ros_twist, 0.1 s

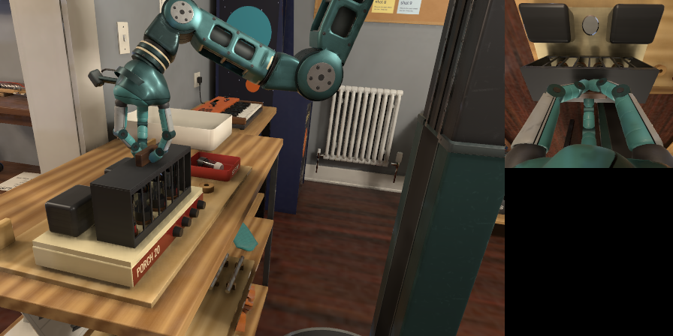R 467 166 996, 7 2 -100, -55 -84 -5, 6, tips 0 -6 152, 6 3 151, -19 11 153. Base. Camera 162 743 1223, 16 -92 -37, -98 -19 5

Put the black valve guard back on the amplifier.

twist: {linear: {x: 0.003, y: 0.003, z: -0.004}, angular: {x: 0.00, y: 0.00, z: 0.00}}
gripper: {position: 0.014}
thumb: {thumb_x: 0.000, thumb_y: 0.000, thumb_z: 0.000}
index: {index_x: 0.000, index_y: 0.000, index_z: 0.000}
middle: {middle_x: 0.000, middle_y: 0.000, middle_z: 0.000}
cmd_vel: {linear: {x: 0.000, y: 0.000}, angular: {z: 0.00}}
